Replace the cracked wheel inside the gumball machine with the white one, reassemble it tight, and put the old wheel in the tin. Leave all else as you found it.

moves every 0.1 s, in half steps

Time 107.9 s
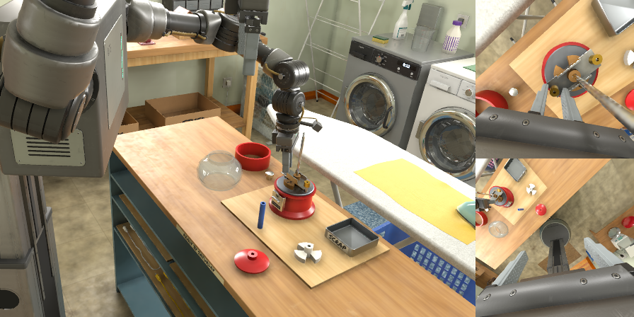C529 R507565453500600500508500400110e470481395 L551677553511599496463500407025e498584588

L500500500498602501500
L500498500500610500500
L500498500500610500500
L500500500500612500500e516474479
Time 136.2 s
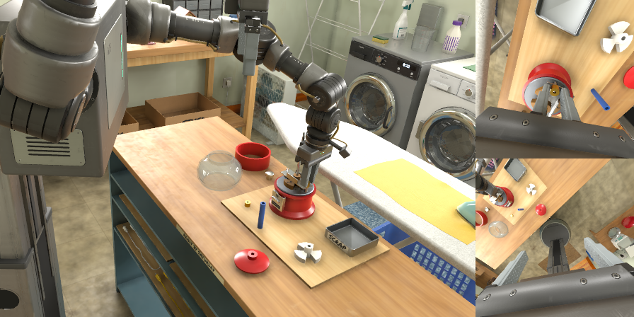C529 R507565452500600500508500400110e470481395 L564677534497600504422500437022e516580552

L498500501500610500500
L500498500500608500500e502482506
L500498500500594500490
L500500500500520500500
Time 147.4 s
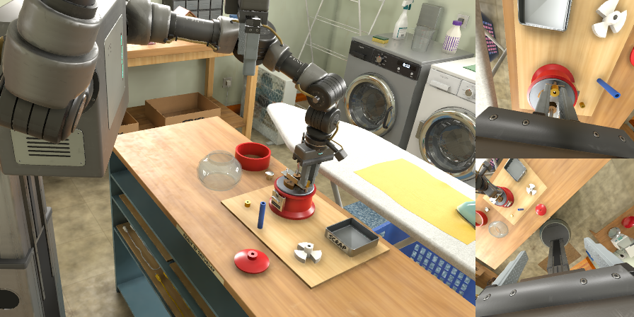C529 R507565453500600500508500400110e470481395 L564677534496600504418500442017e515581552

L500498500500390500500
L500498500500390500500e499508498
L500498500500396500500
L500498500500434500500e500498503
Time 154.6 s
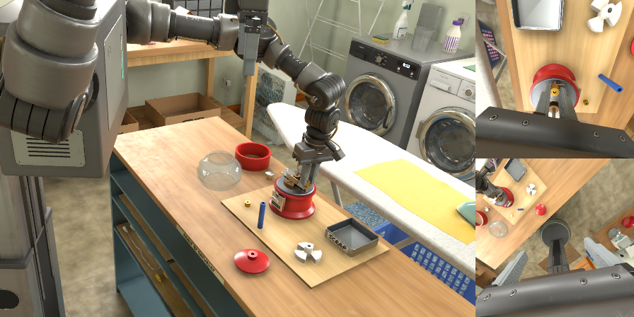C529 R507565453500600500508500400110e470481395 L564677534497600505413500451016e516579552

L500500500500390500500
L500500500500390500500e499514498
L500500500500396500500
L500500500502436499500
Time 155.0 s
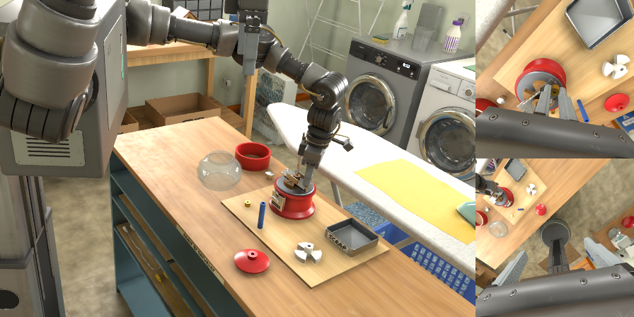C529 R507565453500600500508500400110e470481395 L564677534494600501475500403016e515583552

hold
L500500500500496500500
hold
hold
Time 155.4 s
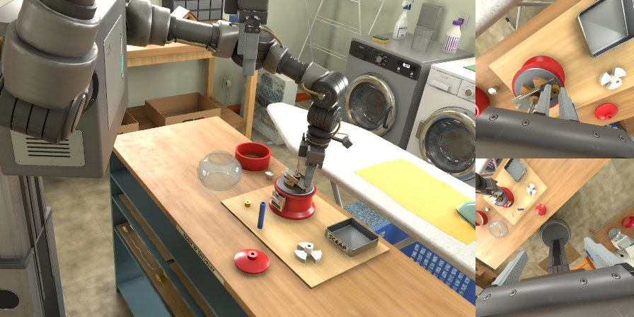C529 R507565453500600500508500400110e470481395 L564677534494600501485500401016e515584552

hold
hold
L500502500
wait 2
L500502500500546500510
L500502500500592500505e500476497
L500502500500610500500
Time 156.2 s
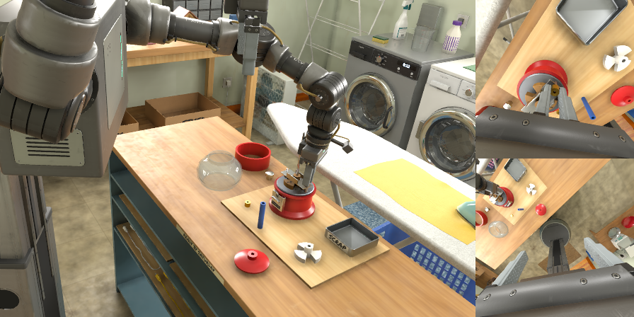C529 R507565453500600500508500400110e470481395 L564677534495600503445500416021e515582552

L500502500500610500500
L503500500500612500500
L500500500500610500500
L498498501500610500500
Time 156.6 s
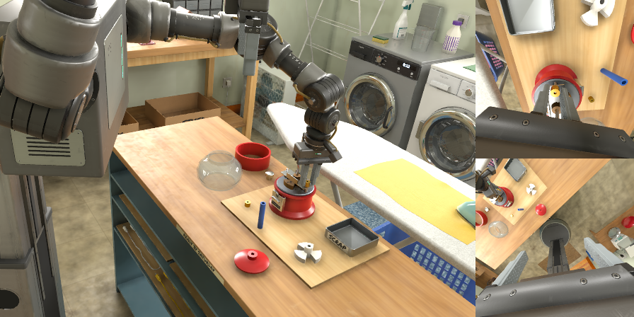C529 R507565453500600500508500400110e470481395 L564677534499600505401500484021e516577552

L498498501500596500491e499488511
L500498500499518498500
L500500500499436498500
L500500500500396500500
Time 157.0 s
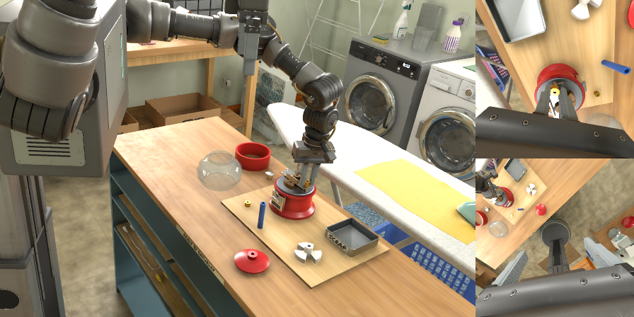C529 R507565453500600500508500400110e470481395 L564677534499600505402500480017e516577553

L500500500500390500500
L500500500500388500500
L502500499500390500500
L502500499500390500500e501508494
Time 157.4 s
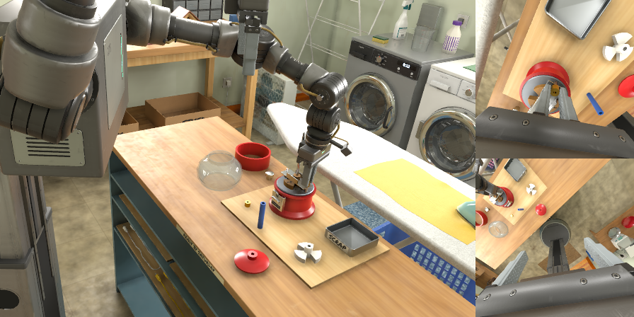C529 R507565453500600500508500400110e470481395 L564677534495600503448500415017e515583552

L500500500500406500510
L500500500500480500505e498490501
L500500500500562500500
L502498499500604500500
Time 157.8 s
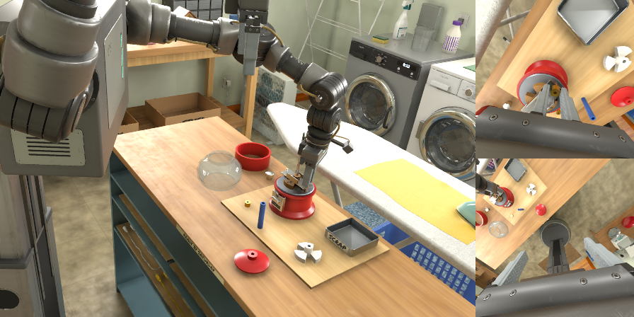C529 R507565453500600500508500400110e470481395 L564677534495600503446500416021e515582551

L500500500500612500500
L500498500500610500500
L498500501500610500500
L500500500499610498500
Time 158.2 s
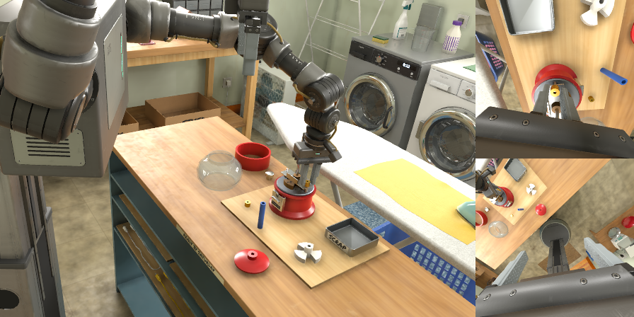C529 R507565453500600500508500400110e470481395 L564677534499600505401500484021e516577552

L498500501500594500491e497490513
L500498500500518500500
L499500498500438500500
L500500500500398500500
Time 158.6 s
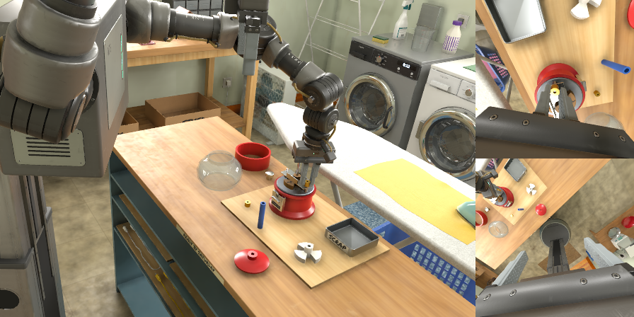C529 R507565453500600500508500400110e470481395 L564677534499600505402500480017e516578553

L500500500500390500500
L502500499500388500500
L502500499500388500500
L502500499500390500500e499510496
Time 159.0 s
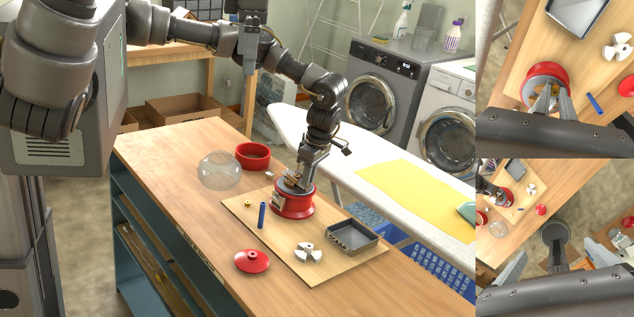C529 R507565453500600500508500400110e470481395 L564677534495600503449500414016e515584552

L500500500500406500510e500496503
L500500500502482499505
L500500500502564499500
L500500500500602500500e505476496
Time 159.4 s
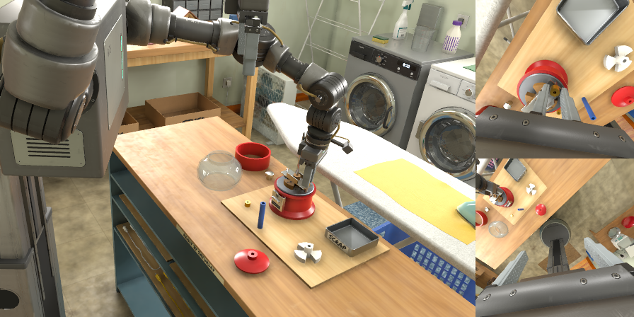C529 R507565453500600500508500400110e470481395 L564677534495600503445500416021e515582552

L500500500498610501500
L500500500500610500500
L500500500499610498500
L500500500500610500500
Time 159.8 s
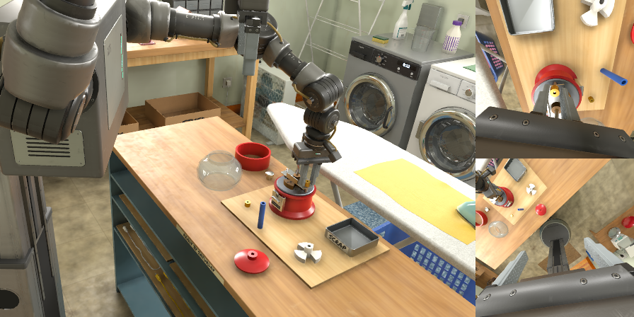C529 R507565452500600500508500400110e470481395 L564677534499600505401500484021e516576552

L500498500500596500491e499494511
L500500500500518500500
L500500503500436500500
L500500500500396500500
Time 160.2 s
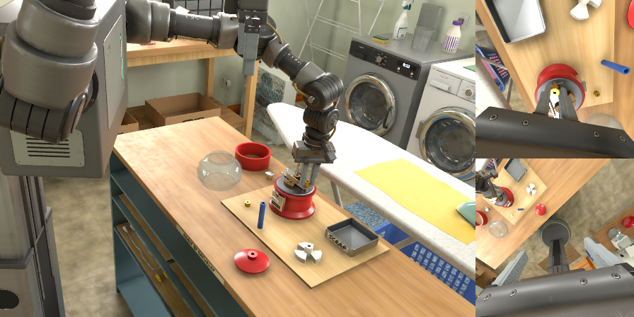C529 R507565453500600500508500400110e470481395 L564677534499600505402500480017e516578553

L500500500500388500500
L500500500500388500500
L500502500500390500500e498518494
L500502500500392500500e499508496
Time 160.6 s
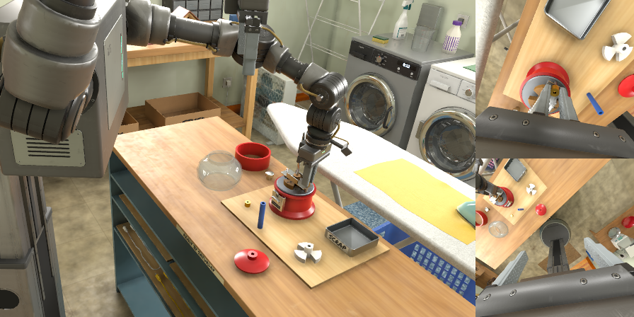C529 R507565453500600500508500400110e470481395 L564677534495600503448500415017e515583552

L500502500500404500510
L500502500500480500505e500494500
L500502500500562500500
L500498500500602500500
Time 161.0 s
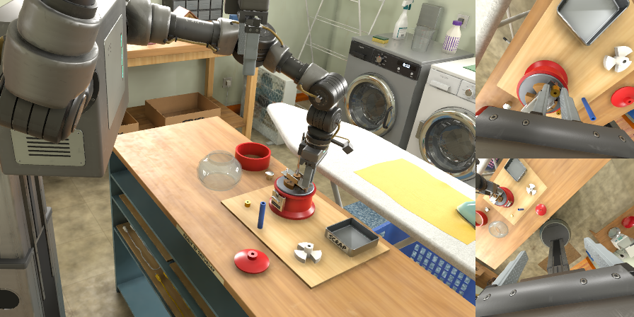C529 R507565453500600500508500400110e470481395 L564677534495600503445500416022e515582551

L499498498500612500500
L500498500500610500500
L500500500500610500500
L500500500500610500500
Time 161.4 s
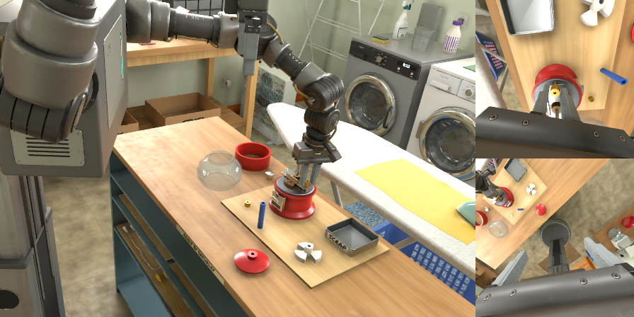C529 R507565453500600500508500400110e470481395 L564677534499600505401500483022e516577552

L498500501500594500490e499488511
L500498500500520500500
L500500500500438500500
L500500500500398500500
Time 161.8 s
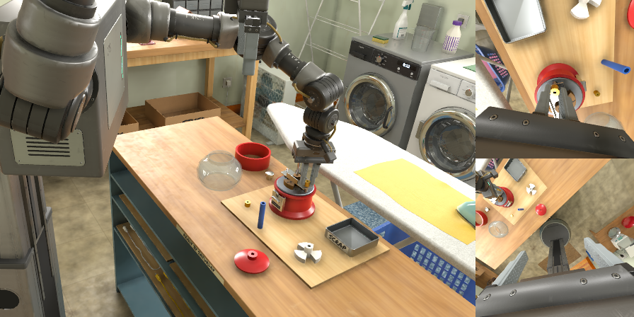C529 R507565453500600500508500400110e470481395 L564677534499600505402500480017e516577553

L500500500500390500500
L500500500500388500500
L500500500499388498500
L500500500500388500500e499510498
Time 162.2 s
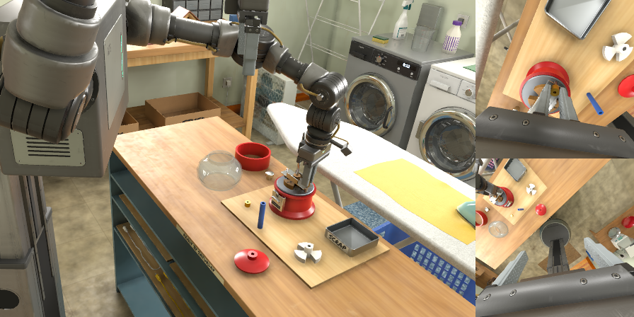C529 R507565453500600500508500400110e470481395 L564677534495600502449500414017e515583552

L500500500500398500500
L500500500500436500500e500500503
L500502500500476500500
hold
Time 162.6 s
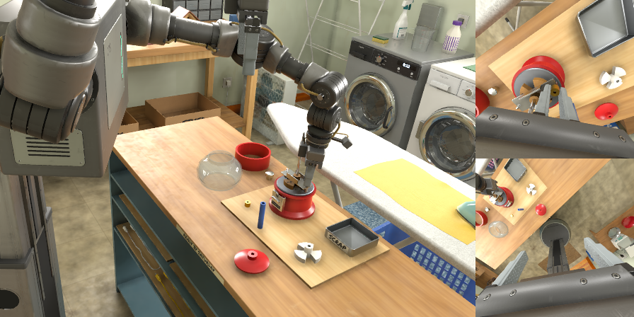C529 R507565453500600500508500400110e470481395 L564677534494600501485500401017e515583552

hold
L500502500500546500510
L500502500500592500505
L500500500500610500500
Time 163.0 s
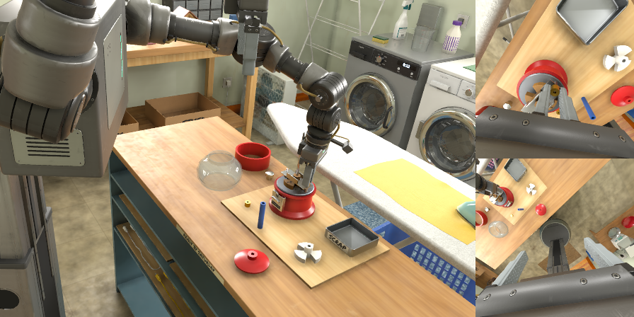C529 R507565453500600500508500400110e470481395 L564677534495600503445500416025e515582552

L502500499500610500500e503474497
L503500500500610500500
L498500501500610500500
L498498501499610498500
